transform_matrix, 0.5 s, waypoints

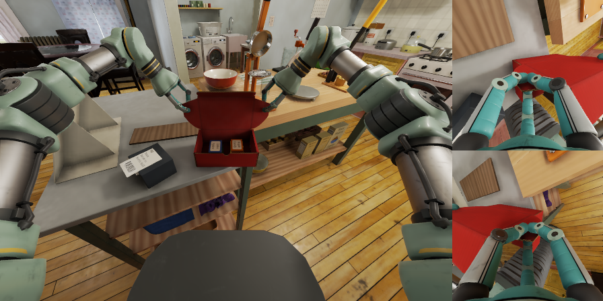R 657 -151 1017, 12 50 -86, -47 -73 -49, 3, tips 0 -7 147, 7 4 148, -12 7 147. L 654 151 1015, 13 -50 -86, 49 -72 49, 0, tips 0 6 146, 5 -3 146, -9 -5 146. Base. Head 0 42. Camera 111 0 1284, 74 0 -67, 0 -100 0
right matrix: 0.874 -0.472 0.117 0.657 -0.462 -0.730 0.504 -0.151 -0.152 -0.494 -0.856 1.017; gripper: 0.003; thumb: 0.000 -0.007 0.147; index: 0.007 0.004 0.148; middle: -0.012 0.007 0.147
left matrix: 0.864 0.488 0.126 0.654 0.480 -0.721 -0.499 0.151 -0.153 0.492 -0.857 1.015; gripper: 0.000; thumb: 0.000 0.006 0.146; index: 0.005 -0.003 0.146; middle: -0.009 -0.005 0.146
base: 0.000 0.000 0.000
head: 0.000 0.734

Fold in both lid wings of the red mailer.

right matrix: 0.691 -0.671 0.269 0.642 -0.708 -0.553 0.438 -0.149 -0.145 -0.493 -0.858 1.017; gripper: 0.035; thumb: 0.000 0.021 0.127; index: -0.025 -0.014 0.117; middle: 0.023 -0.014 0.117
left matrix: 0.677 0.683 0.274 0.639 0.721 -0.541 -0.434 0.148 -0.148 0.491 -0.858 1.015; gripper: 0.016; thumb: 0.000 -0.011 0.134; index: -0.019 0.010 0.126; middle: 0.014 0.009 0.128
